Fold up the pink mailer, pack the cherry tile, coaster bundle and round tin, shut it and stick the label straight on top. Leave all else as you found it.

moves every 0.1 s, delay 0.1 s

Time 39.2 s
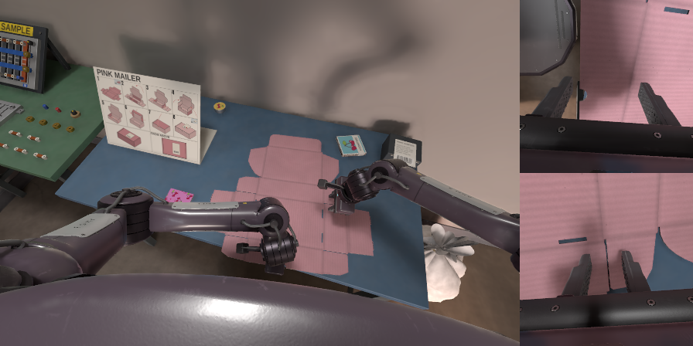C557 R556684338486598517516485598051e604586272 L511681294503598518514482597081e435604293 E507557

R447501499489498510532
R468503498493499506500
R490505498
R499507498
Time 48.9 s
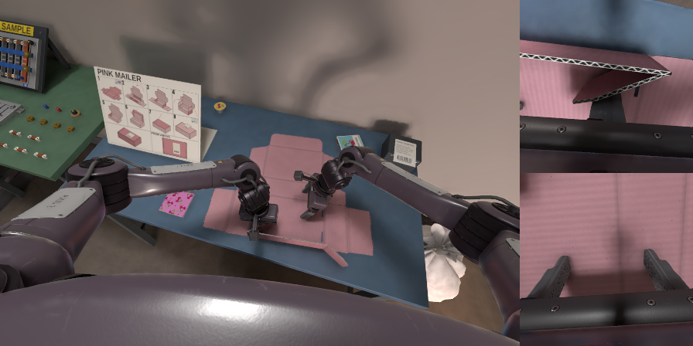C557 R539687338474597504515500599090e594590279 L499687327509600499402509517000e428590305 E507557

L464497530501500505500
L454495516
L448495508500500502500
L448494506500500502500
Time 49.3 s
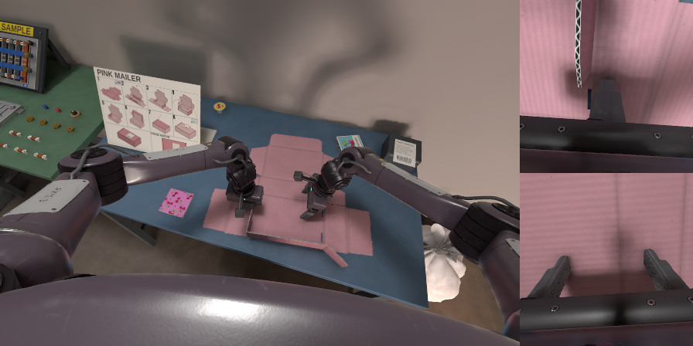C557 R539687338474597504515500599090e594590279 L484685336504600499402504517000e419586304 E507557

L449494506e466486492
L449494505501500501500
L449494505501500502500
L453495505500500502500
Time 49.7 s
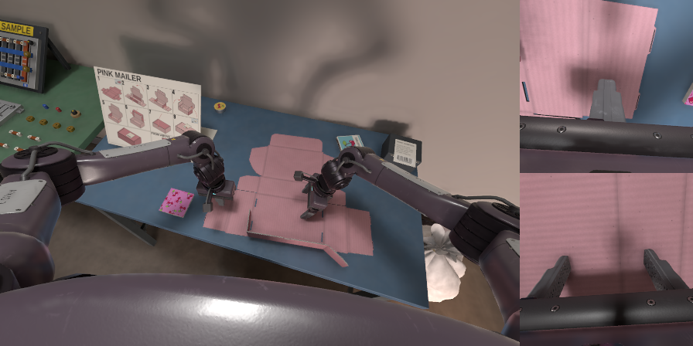C557 R539687338475597504515500599090e595590279 L458682339501600501401501517000e404580299 E507557

L471497503
hold
hold
hold
